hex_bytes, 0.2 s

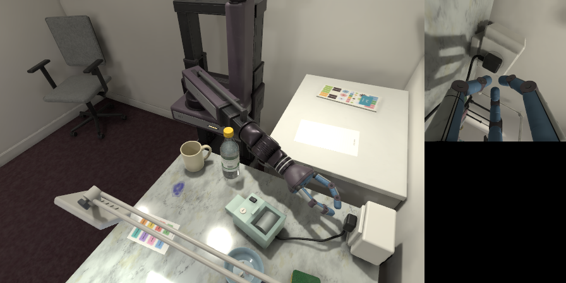R 268 585 312, 59 20 -78, 7 -98 -20, 15, tips 0 -16 147, 13 8 147, -13 7 146. Camera 681, -7 69 72, 100 10 0

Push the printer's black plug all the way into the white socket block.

8129237C77D68017FFE52800800800800800800800800800
